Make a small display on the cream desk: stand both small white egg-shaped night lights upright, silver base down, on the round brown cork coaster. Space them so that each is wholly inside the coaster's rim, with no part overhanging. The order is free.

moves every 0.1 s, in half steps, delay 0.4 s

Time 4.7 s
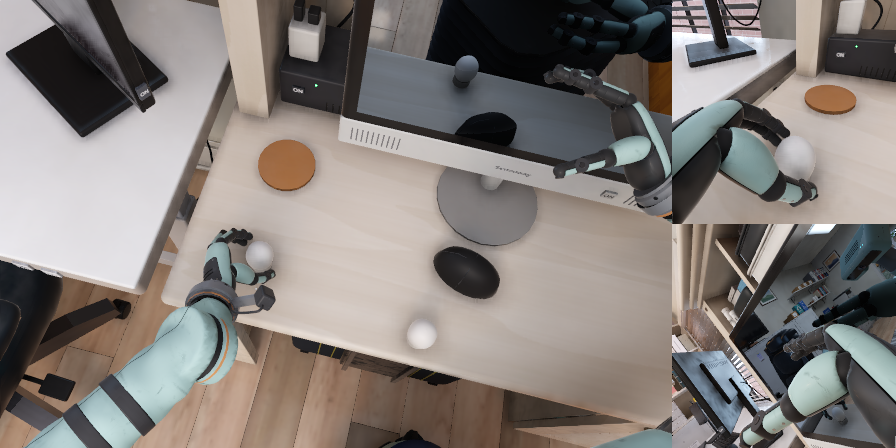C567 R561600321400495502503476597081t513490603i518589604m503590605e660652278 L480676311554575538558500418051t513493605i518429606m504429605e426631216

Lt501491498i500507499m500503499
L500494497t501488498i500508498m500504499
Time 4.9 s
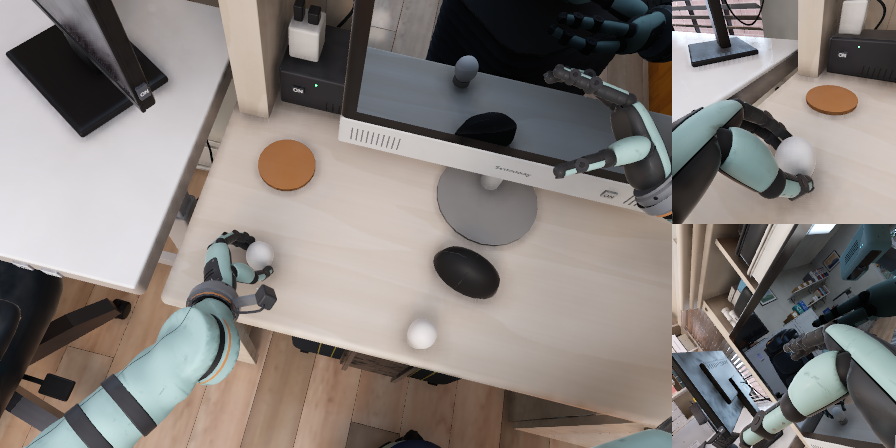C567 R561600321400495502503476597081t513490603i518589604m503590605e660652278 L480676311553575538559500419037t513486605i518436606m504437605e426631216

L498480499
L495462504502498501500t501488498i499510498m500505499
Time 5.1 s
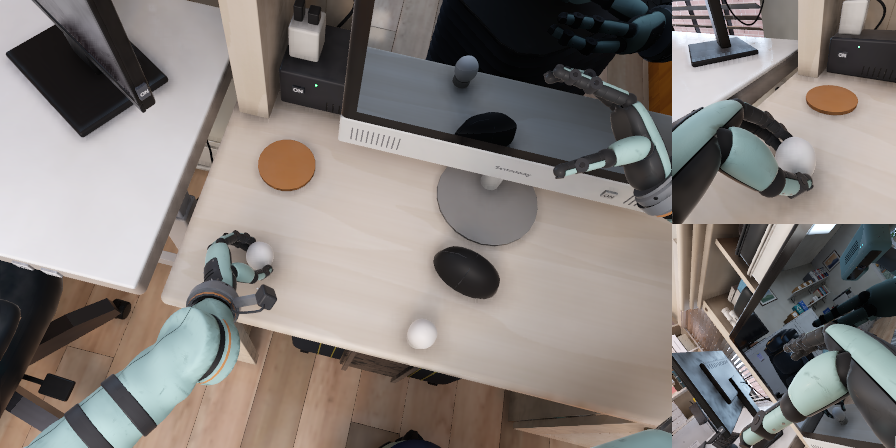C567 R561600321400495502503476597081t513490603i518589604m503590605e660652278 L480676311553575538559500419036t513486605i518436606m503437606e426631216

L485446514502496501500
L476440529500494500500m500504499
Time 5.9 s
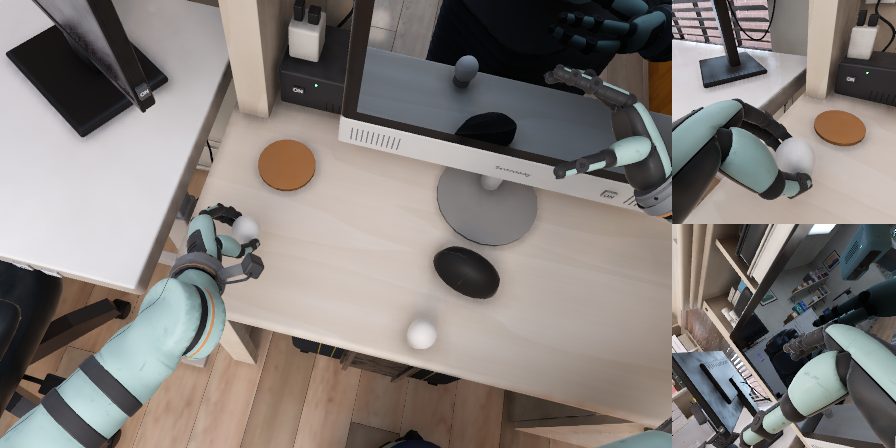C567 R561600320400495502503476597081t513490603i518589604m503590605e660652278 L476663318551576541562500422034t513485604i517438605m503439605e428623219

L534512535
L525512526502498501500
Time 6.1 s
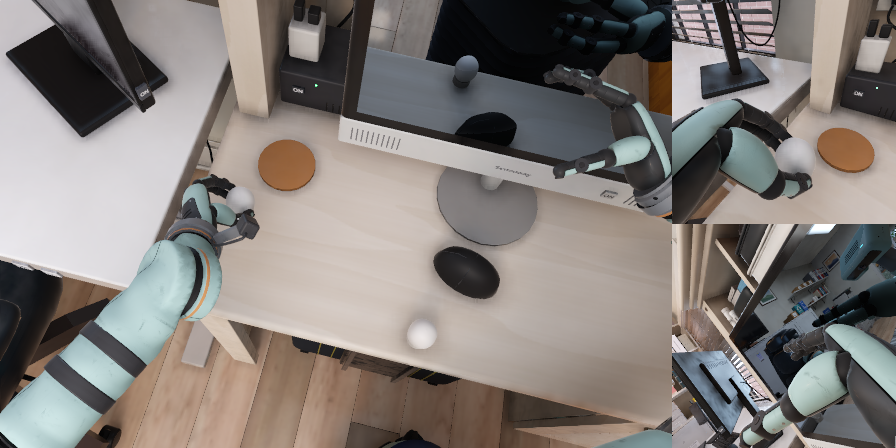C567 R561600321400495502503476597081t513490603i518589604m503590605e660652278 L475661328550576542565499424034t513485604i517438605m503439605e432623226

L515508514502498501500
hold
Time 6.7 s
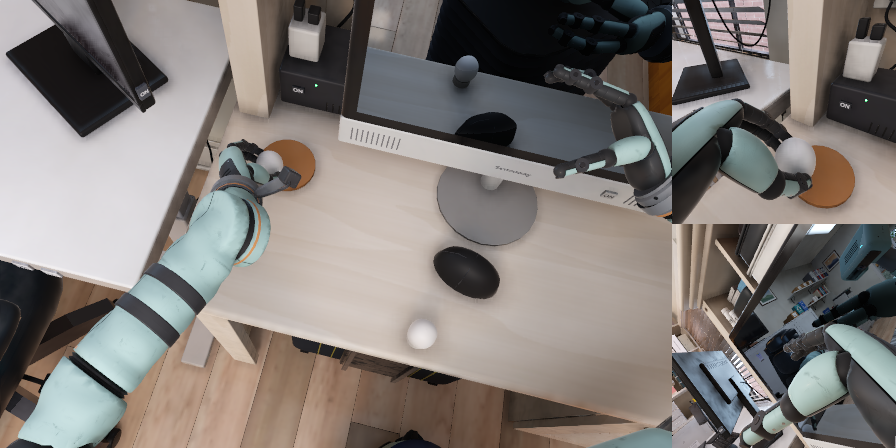C567 R561600321400495502503476597081t513490603i518589604m503590605e660652278 L483664342548575545569500428034t513485604i517438605m503439605e444626239

L533512530
L540520537
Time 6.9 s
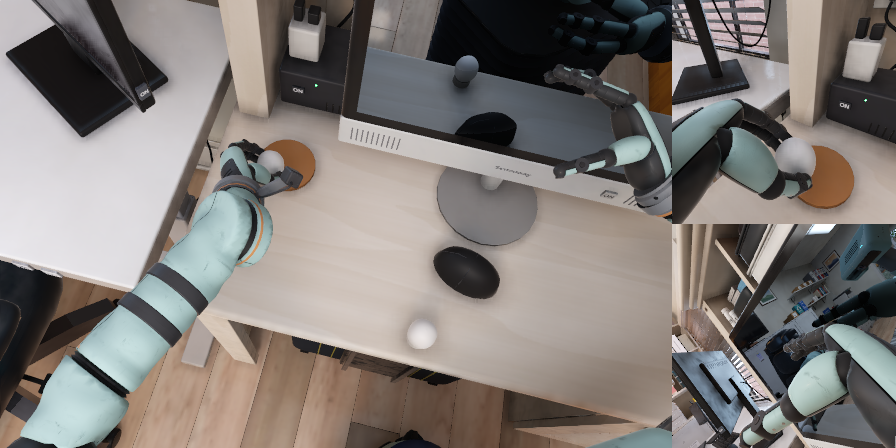C567 R561600320400495502503476597081t513490603i518589604m503590605e660652278 L484664342547575546569500428034t513485604i517438605m503439605e444626239

L538524536
L529526524
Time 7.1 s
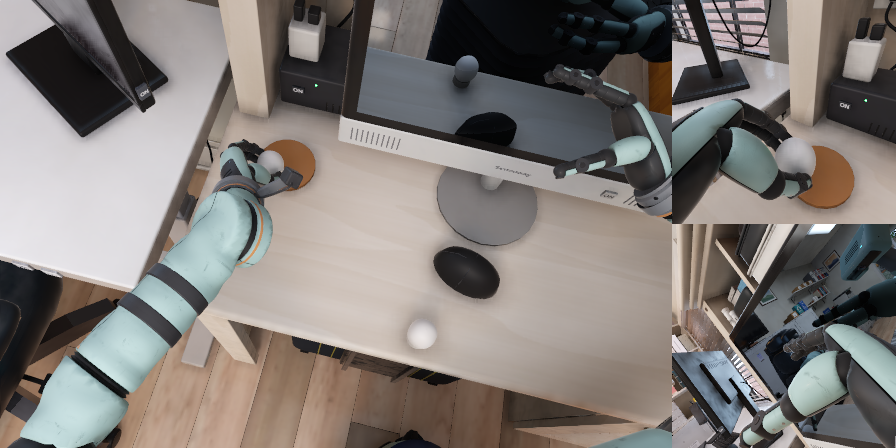C567 R561600320400495502503476597081t513490603i518589604m503590605e660652278 L484664343547575546569500428034t513485604i517438605m503439605e444626239

L519526514
L508520506
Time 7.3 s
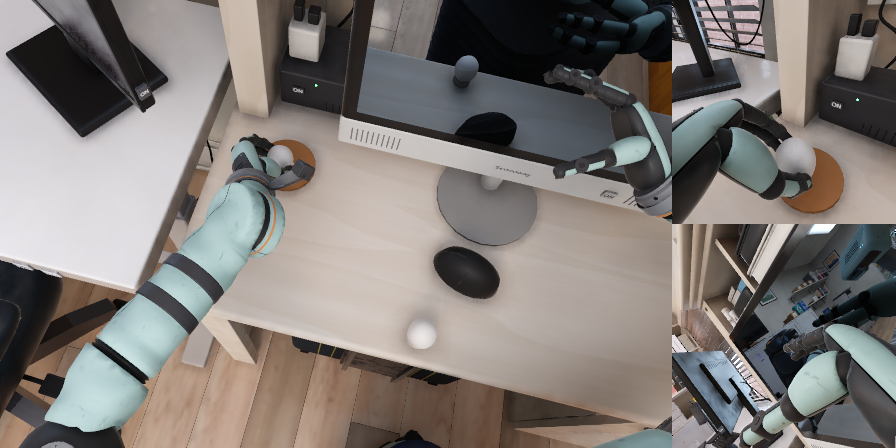C567 R561600321400495502503476597081t513490603i518589604m503590605e660652278 L488666347547575545569500428034t513485604i517438605m503439605e448627243

L503514500
hold
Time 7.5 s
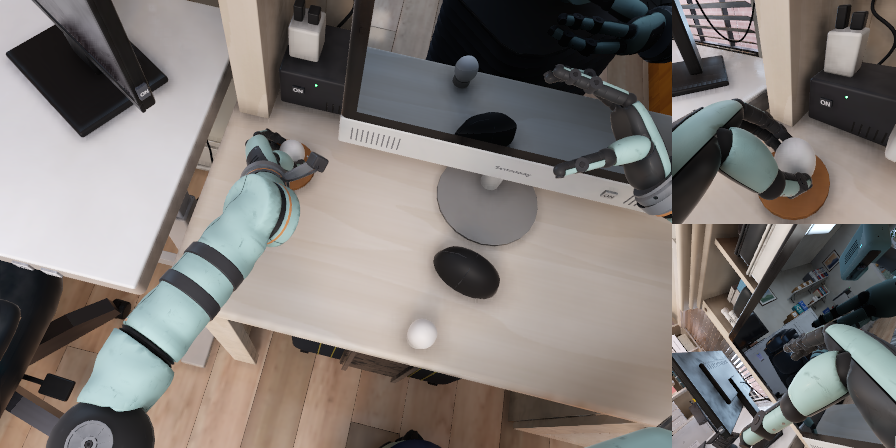C567 R561601321400495502503476597081t513490603i518589604m503590605e660652278 L492669351547576545569500428034t513485604i517438605m503439605e453629246

hold
L500498497t501490498i500506499m500503499
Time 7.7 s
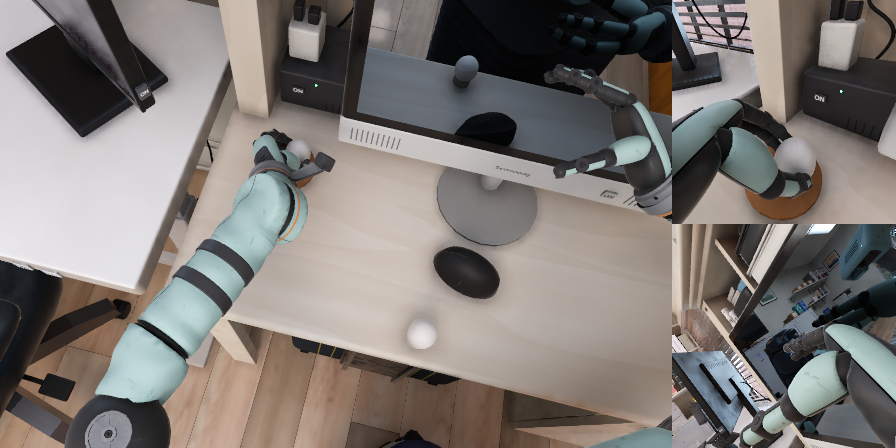C567 R561600321400495502503476597081t513490603i518589604m503590605e660652278 L494673353547575545569500428034t513485604i517438605m503439605e456632248

L500498497500502500500t500497500i500502500m500501500
Lt500501500i500499500m500499500
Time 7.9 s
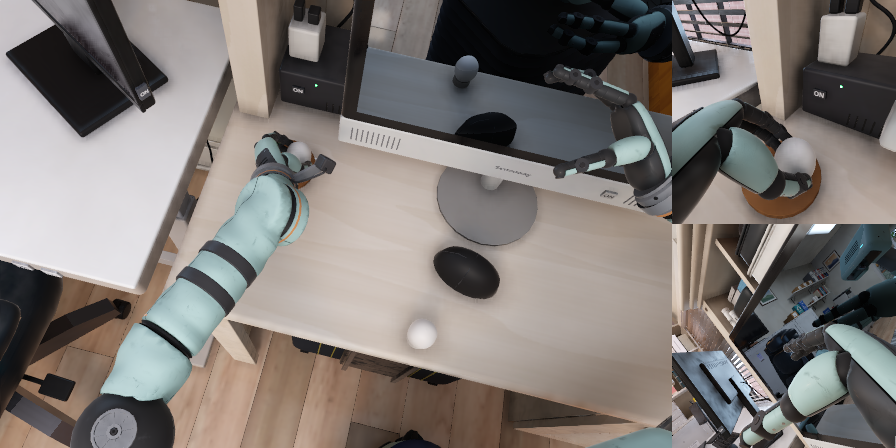C567 R561600321400495502503476597081t513490603i518589604m503590605e660652278 L494674353547575546569500428034t513485604i517438605m503439605e457633249

Lt500501500i500499500m500499500
Lt500502500i500498500m500498500
Lt500502500i500498500m500497500
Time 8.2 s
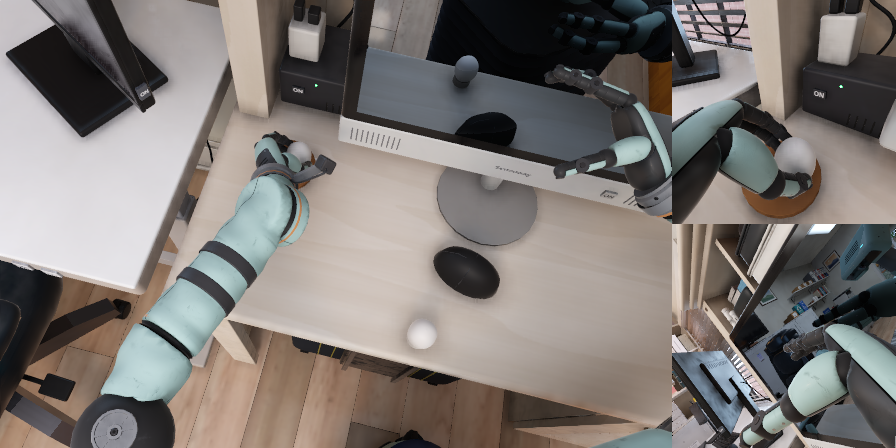C567 R561600320400495502503476597081t513490603i518589604m503590605e660652278 L494674353547575546569500428034t513485604i517438605m503439605e457633249

Lt500506500i500494500m500493500
L500496497t500510500i500489500m500488500
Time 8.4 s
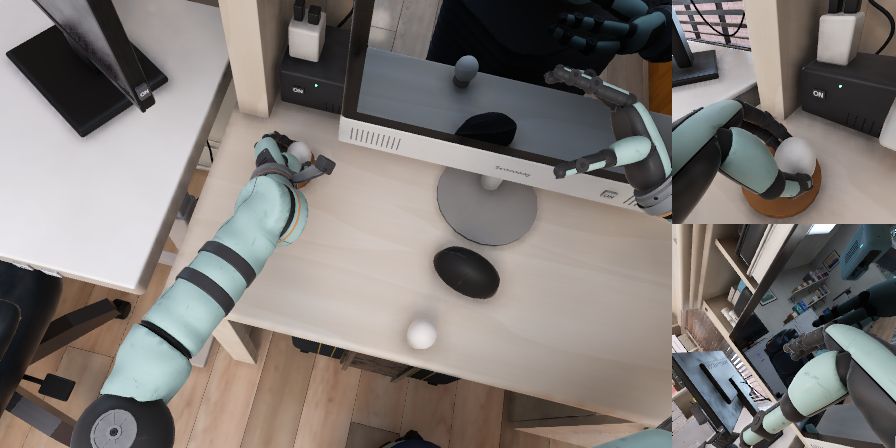C567 R561600321400495502503476597081t513490603i518589604m503590605e660652278 L494674353548575545568500427036t513486604i518437605m503438605e457633248

Lt500514500i500485500m500485500
L498494496t500510500m500488500
L493484490
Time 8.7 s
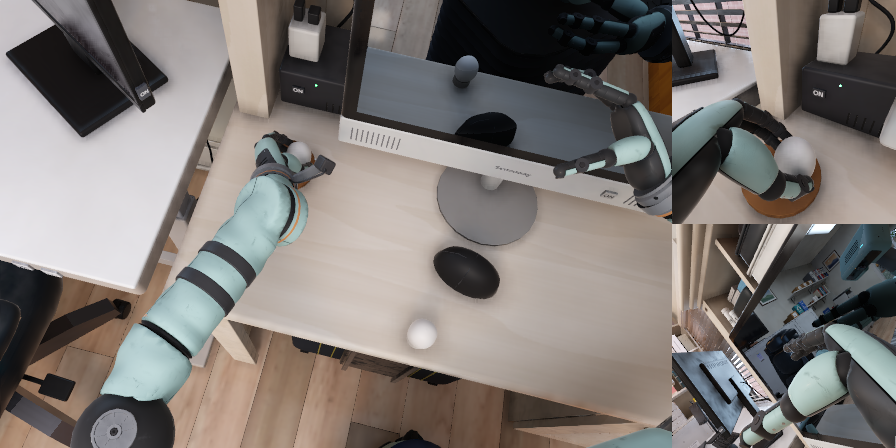C567 R561600321400495502503476597081t513490603i518589604m503590605e660652278 L494674353548575545568500427040t513488604i518435605m503436605e457633248

L487472480
L481460468500502500500
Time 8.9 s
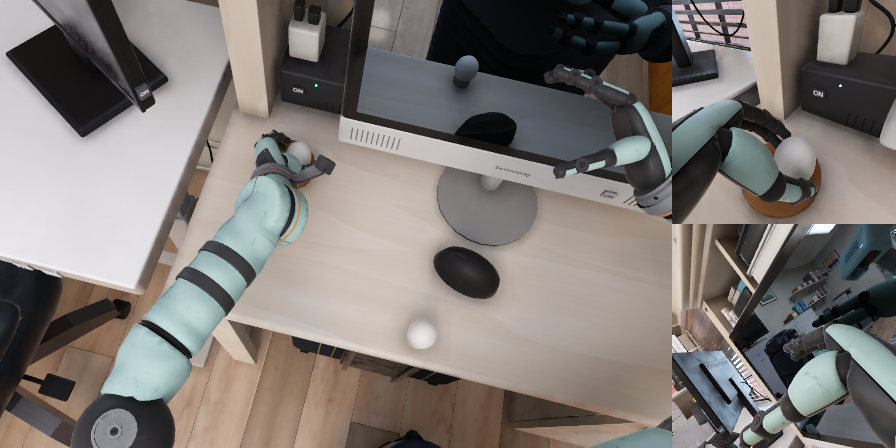C567 R561600321400495502503476597081t513490603i518589604m503590605e660652278 L494674353548575545568500427053t513494605i518428606m503429605e457633249

L478450456500506500500
L482442441500516500500
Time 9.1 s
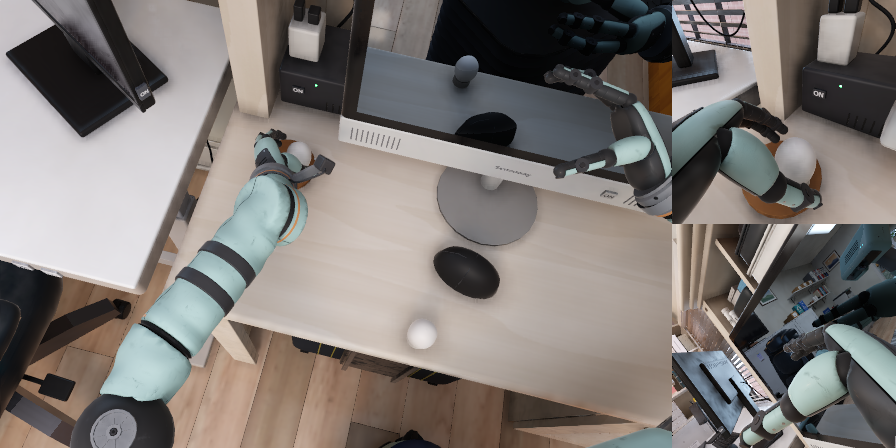C567 R561600321400495502503476597081t513490603i518589604m503590605e660652278 L493674353548575545568500427068t513501605i518420605m503421605e457633248

L491436426500526500500
L508442413498532499500
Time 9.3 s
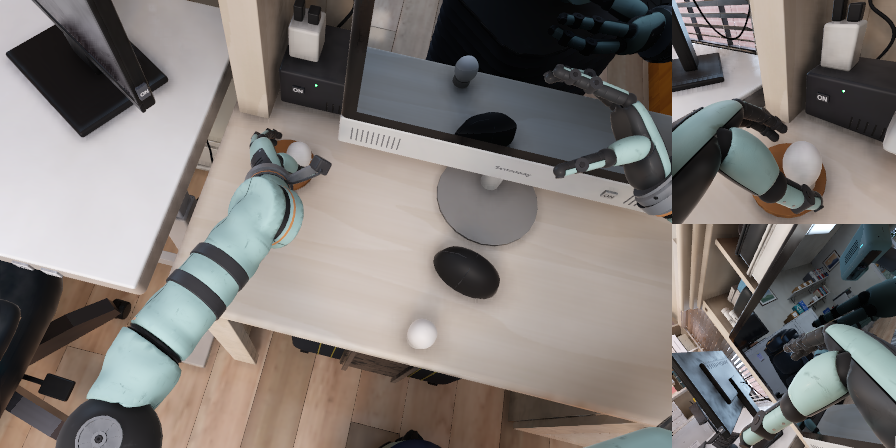C567 R561600321400495502503476597081t513490603i518589604m503590605e660652278 L492670350548575545568500427070t513502604i518419605m503419605e454631247

L525452406498536499500
L541466406498538499500
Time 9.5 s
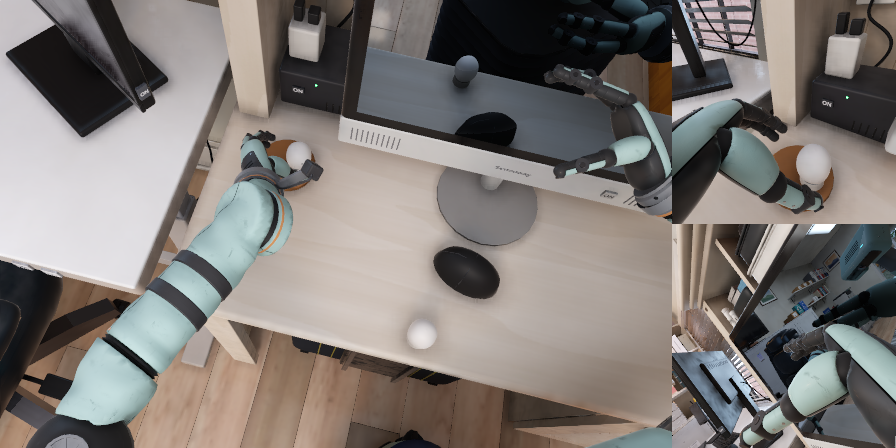C567 R561600321400495502503476597081t513490603i518589604m503590605e660652278 L490665345549575544566501425070t513502604i518419605m503419605e449628244

L552476407498538499500
L557488410497540500500
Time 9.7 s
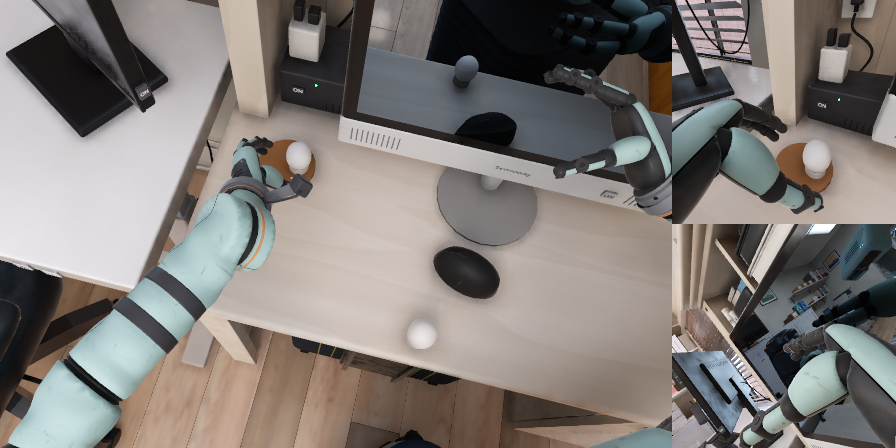C567 R561600321400495502503476597081t513490603i518589604m503590605e660652278 L489658337553575539558501419070t513502605i518419605m503419605e443624238

L563494412497540500500
L568500416498540499500
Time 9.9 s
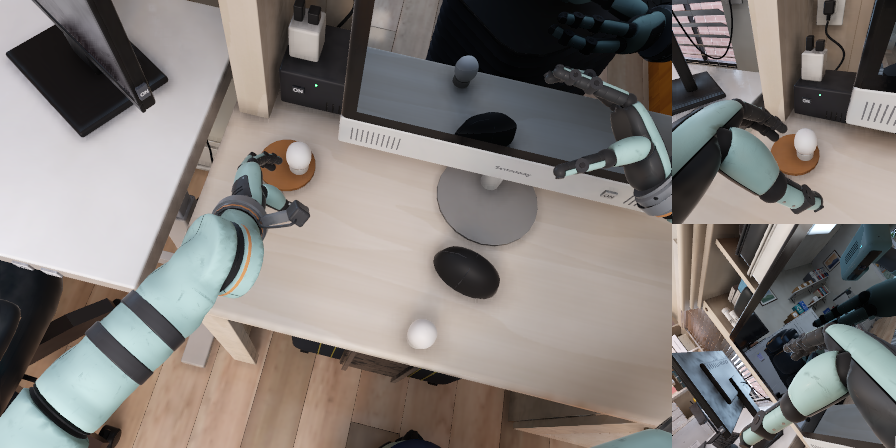C567 R561600320400495502503476597081t513490603i518589604m503590605e660652278 L493654327558575532547501412070t513502605i518419605m503419605e437620232

L571508418498538499500e496502495
L569514424498534499500e500506503
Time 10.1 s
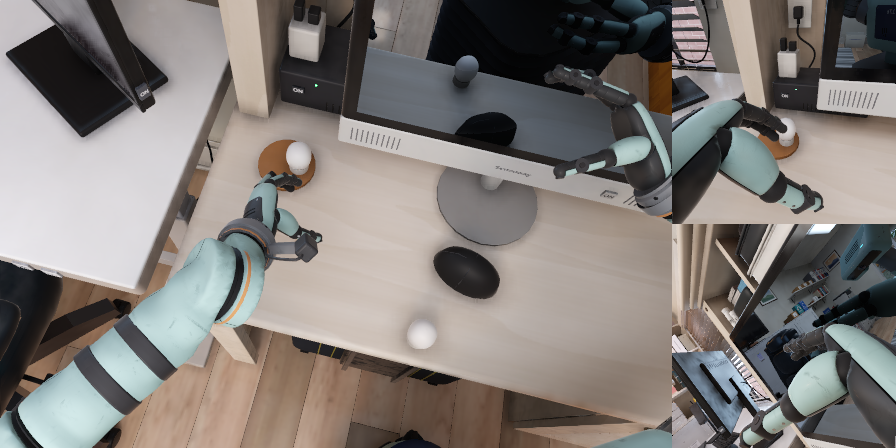C567 R561600321400495502503476597081t513490603i518589604m503590605e660652278 L499652317561576523534501406070t513502605i518419605m503419605e434619227

L563516432498532499500e504510508
L556522445498528499500
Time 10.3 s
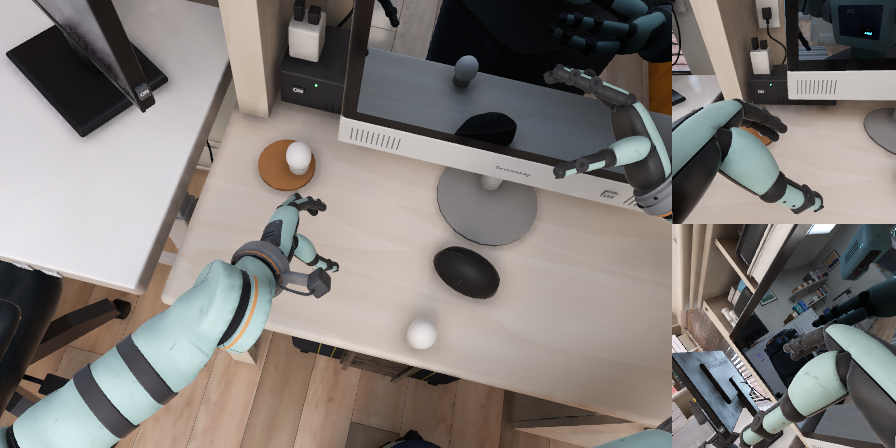C567 R561600321400495502503476597081t513490603i518589604m503590605e660652278 L504652310563576516524501403070t513502605i518419605m503419605e432618224

L548526456500522500500
L538528469500516500500
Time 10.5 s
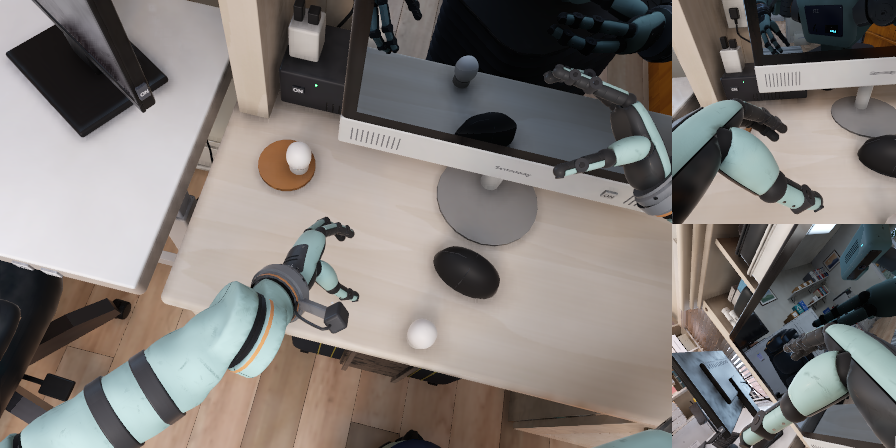C567 R561600321400495502503476597081t513490603i518589604m503590605e660652278 L514653299565576505507501400070t513502605i518419605m503419605e431618224

L527526480500512500500
L513516490
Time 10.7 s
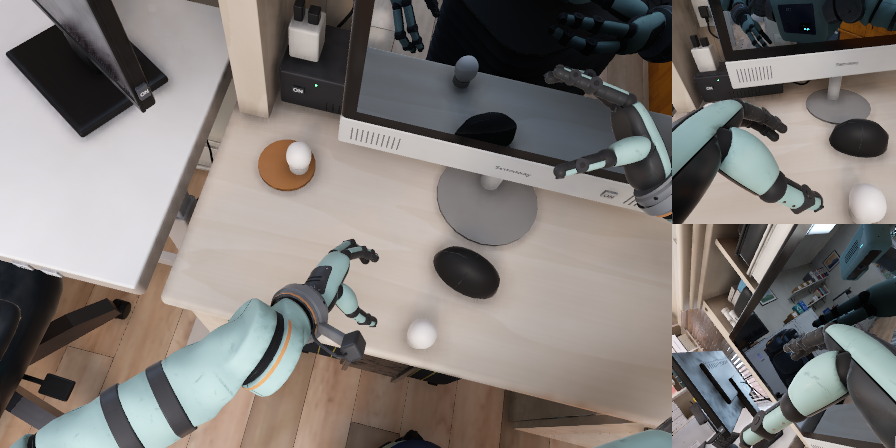C567 R561600321400495502503476597081t513490603i518589604m503590605e660652278 L521656292565576498496500400070t513502605i518419605m503419605e432619224

L504504495
hold
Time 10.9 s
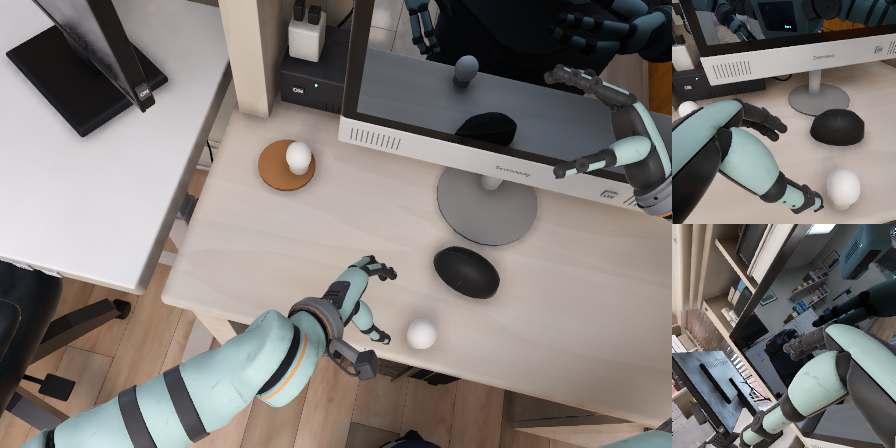C567 R561600321400495502503476597081t513490603i518589604m503590605e660652278 L525659288564576493489500401070t513502605i518419605m503419605e433621226

hold
L512514494t500497500i500503500m500503500
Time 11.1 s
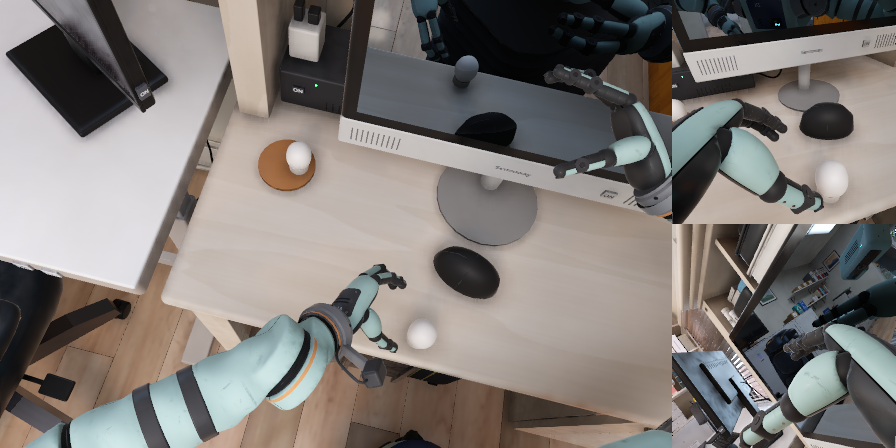C567 R561600321400495502503476597081t513490603i518589604m503590605e660652278 L528662287564576491485500401070t513502605i518419605m503419605e434623228

L526530489t500495500i500505500m500505500
L531538488498502499500t500495500i500505500m500505500
L533538490t500495500i500505500m500505500
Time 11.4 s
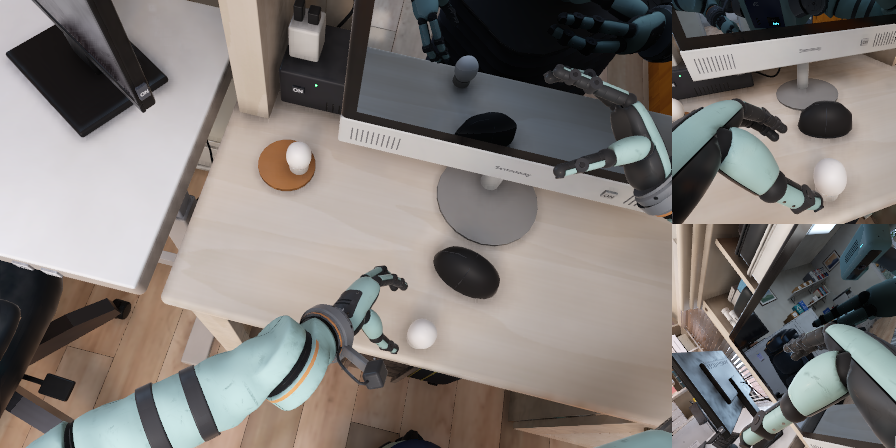C567 R561600321400495502503476597081t513490603i518589604m503590605e660652278 L528662286564576490485500401070t513502605i518419605m503419605e434624228

L530534490t500498500i500501500m500501500
L526528492t500494500i500504500m500502500
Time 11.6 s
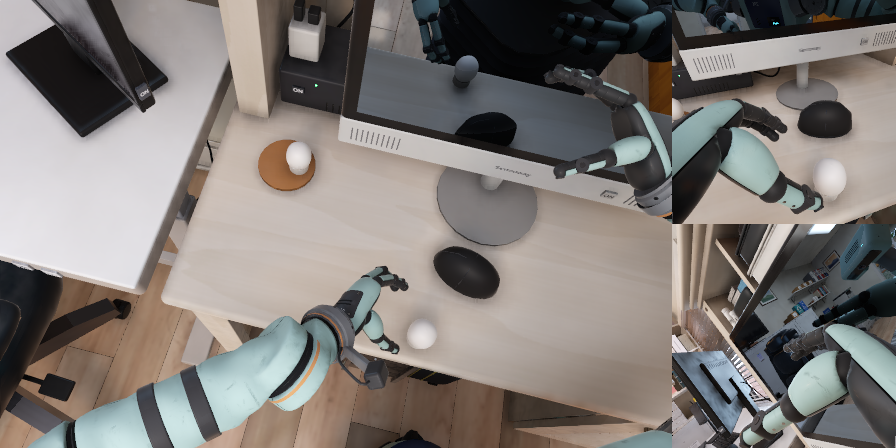C567 R561600320400495502503476597081t513490603i518589604m503590605e660652278 L529664286564576490485500401069t513501605i518420605m503420605e434625229

L520520493t500499500i500501500m500501500
L514514495t500495500i500504500m500503500
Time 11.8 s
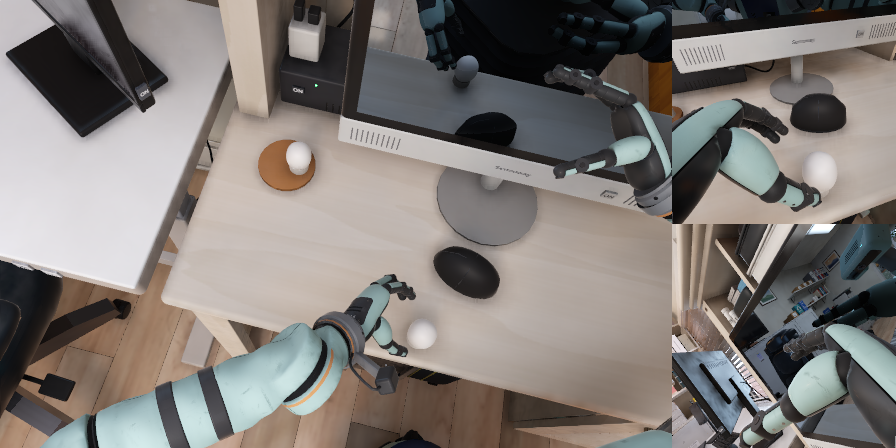C567 R561600321400495502503476597081t513490603i518589604m503590605e660652278 L533668285564576489484499401062t513498605i518424605m503423605e436628231

L506506495t500501500i501500500m500501500
Li501500500
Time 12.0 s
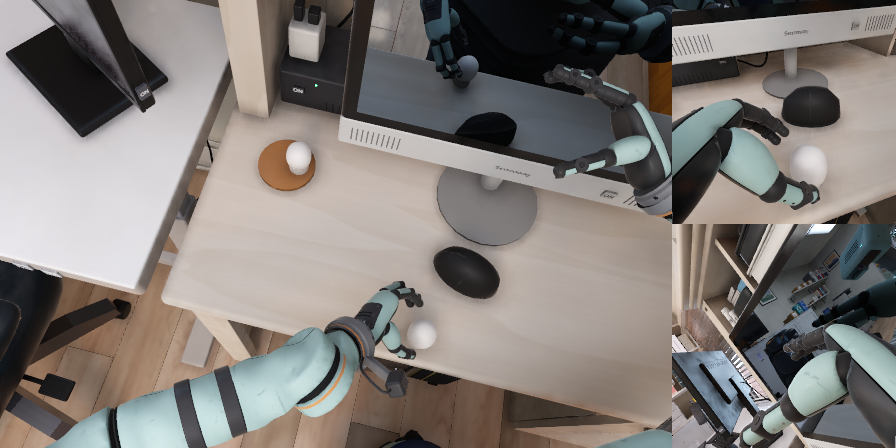C567 R561600321400495502503476597081t513490603i518589604m503590605e660652278 L536672284564576489484499401058t513496605i518426605m503425605e438632233

L500498497i500499500
hold
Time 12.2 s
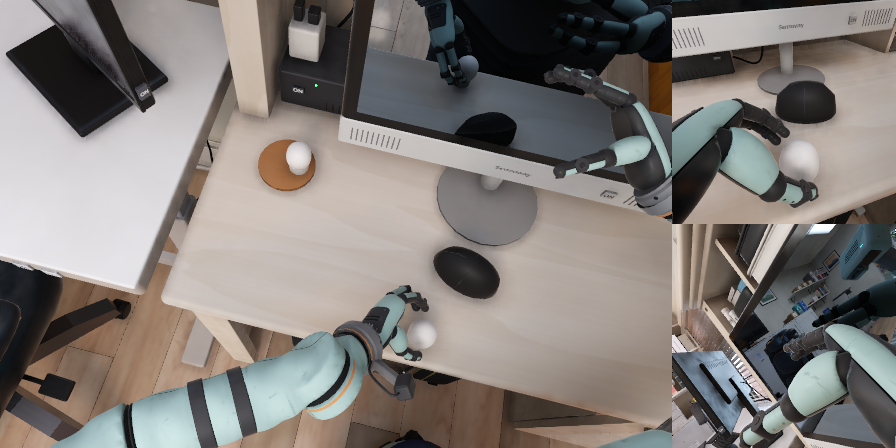C567 R561600321400495502503476597081t513490603i518589604m503590605e660652278 L538675284564576489484499401055t513494605i518427605m503426605e439635235

Lt500498500i499503500m500503500
Lt500492500i500509500m500508500
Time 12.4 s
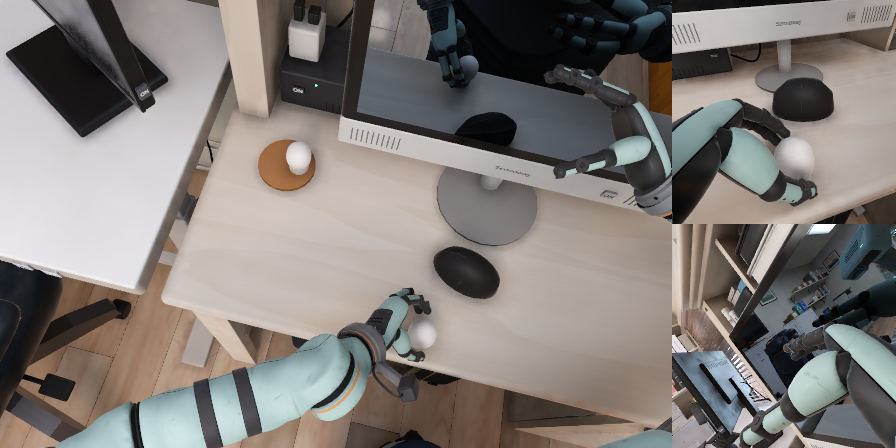C567 R561600321400495502503476597081t513490603i518589604m503590605e660652278 L539676284564576489484499401052t513492605i518428605m503427605e440636235

L500496497500498500500t500488500i500512500m500512500
Lt500489500i500510500m500511500
Lt500497500i500502500m500501500
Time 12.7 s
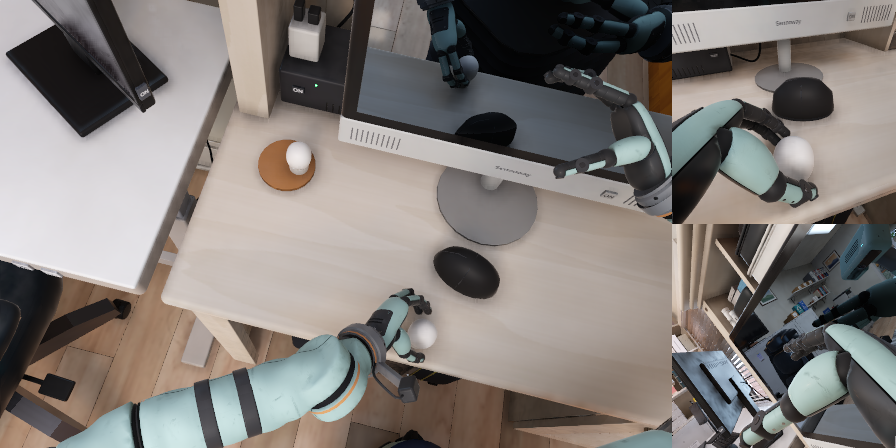C567 R561600321400495502503476597081t513490603i518589604m503590605e660652278 L540676284564576489484499401054t513494605i518428605m503427605e440636235

L500498497t500493499i500504499m500501499
Lt501488498i500506499m500502499
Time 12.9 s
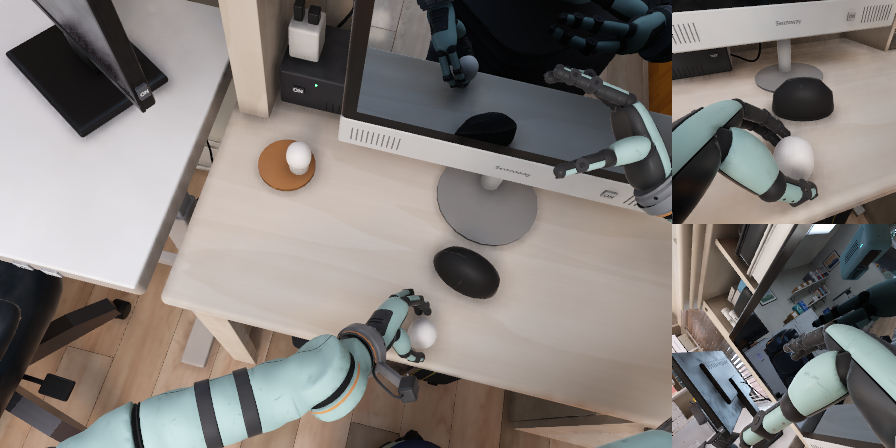C567 R561600321400495502503476597081t513490603i518589604m503590605e660652278 L540676284564576489484499401049t513492605i518431605m503430605e440636235

hold
L498494499t500488497i499509498m500506499
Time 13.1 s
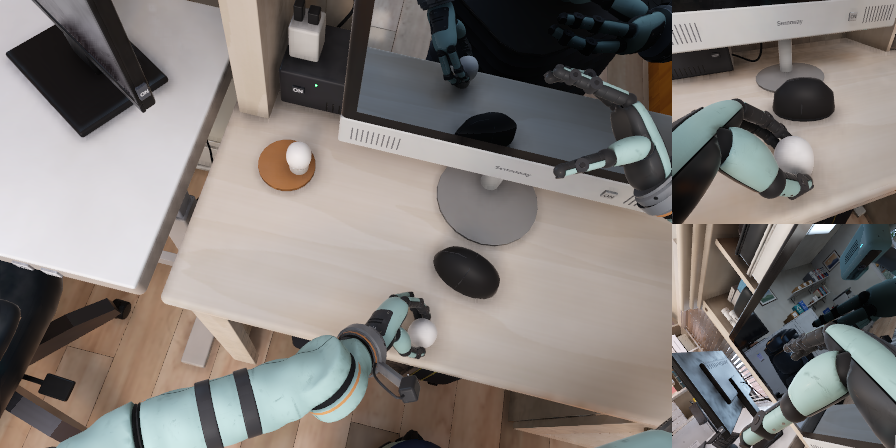C567 R561600321400495502503476597081t513490603i518589604m503590605e660652278 L539676284565576490485499401035t513486605i518438606m503437605e440637235

L496480502t500488498i499510498
L494464508502498501500
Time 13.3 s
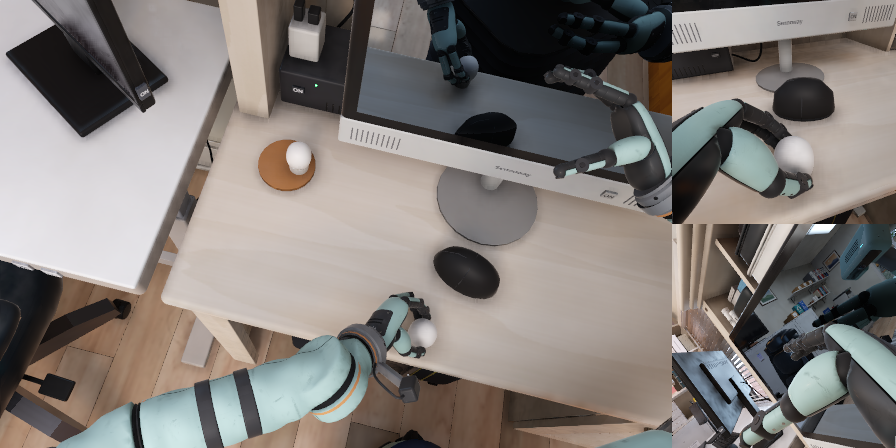C567 R561600321400495502503476597081t513490603i518589604m503590605e660652278 L539676284565576490485499401035t513485605i518438605m503437605e440637235

L488454523502496501500m501505499
L476452539501492498500
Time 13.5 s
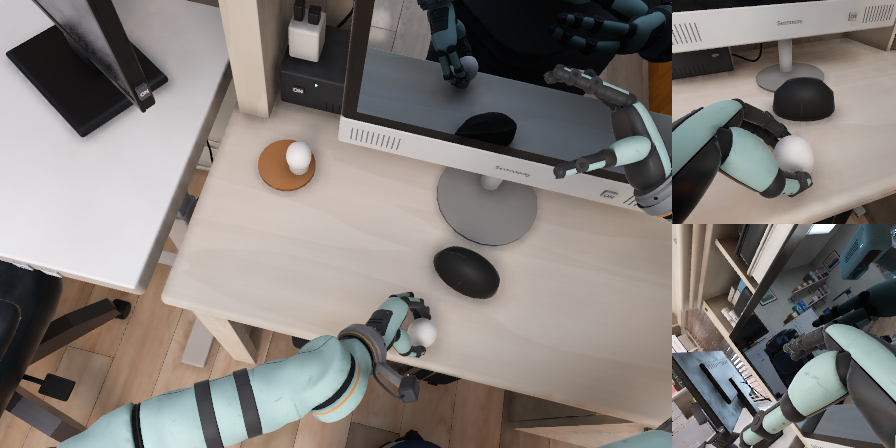C567 R561600321400495502503476597081t513490603i518589604m503590605e660652278 L539676284565576490485499401034t513484605i518438605m503437605e440637235

L461456558501488498500
L449460572500484500500
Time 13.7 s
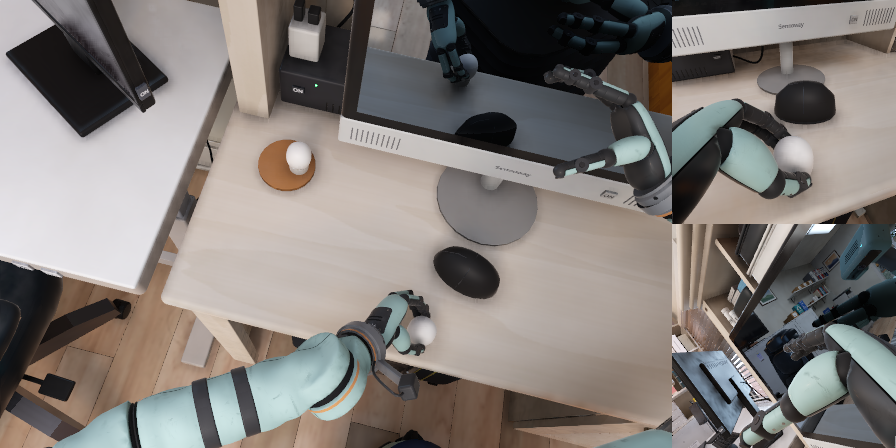C567 R561600321400495502503476597081t513490603i518589604m503590605e660652278 L539674285565576490485499401034t513484604i518439605m503438605e440635235

L444468575500482500500
L438474576502480501500
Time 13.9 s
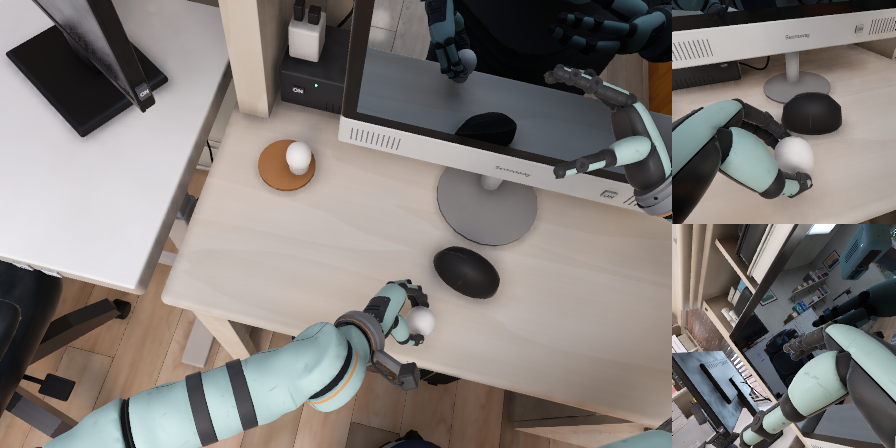C567 R561600320400495502503476597081t513490603i518589604m503590605e660652278 L537669288565576491487500401034t513485605i518439605m503438605e440631235

L434480575502480501500
L430484573502480501500
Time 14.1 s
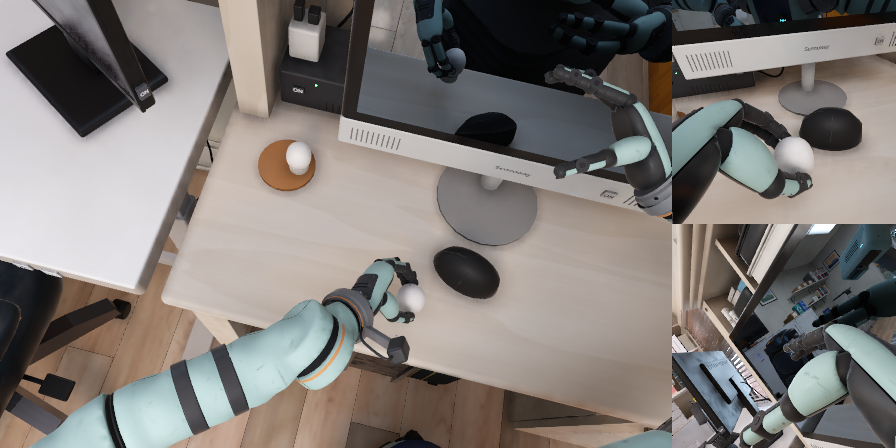C567 R561600321400495502503476597081t513490603i518589604m503590605e660652278 L532665295565576495492500400034t513485605i518439605m503438605e439628235

L429486572502478501500
L427490570502478501500
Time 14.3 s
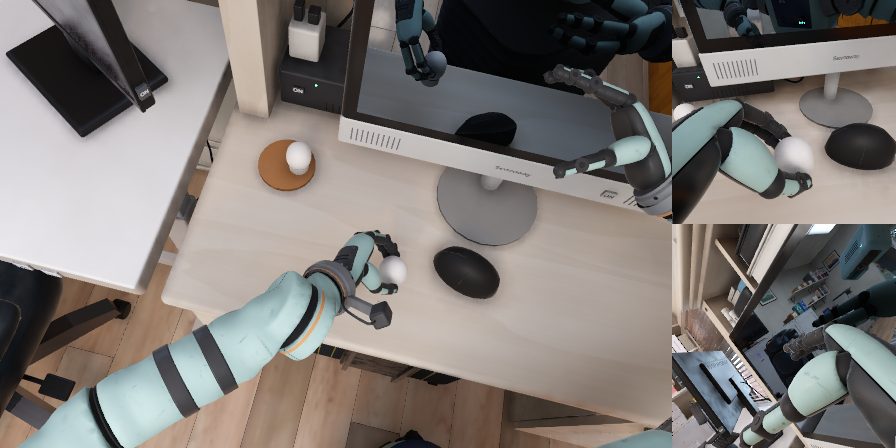C567 R561600321400495502503476597081t513490603i518589604m503590605e660652278 L526662304565576499499499400034t513485605i518439605m503438605e439625234

L424492568502478501500
L424496565502480501500
